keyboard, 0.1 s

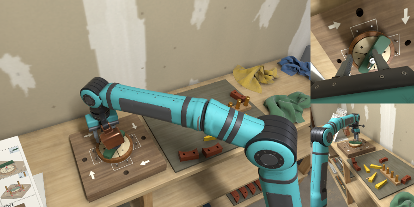R -201 747 643, 0 100 0, 93 0 37, 55. Camera 1710, -1 67 75, 100 1 0

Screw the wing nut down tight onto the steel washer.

> d7 s11 q6
